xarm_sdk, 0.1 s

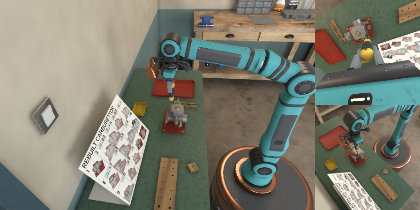R 615 121 291, 0 1 -100, -14 99 1, 31. Camera 338 846 871, 33 -67 -66, -91 -41 -4
arm.set_servo_cartesian([615.3, 120.8, 291.0, 179.7, 0.0, -172.1])
arm.set_gripper_position(239)

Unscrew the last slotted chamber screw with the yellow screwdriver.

arm.set_servo_cartesian([615.7, 120.1, 288.8, 180.2, 0.0, -185.6])
arm.set_gripper_position(167)
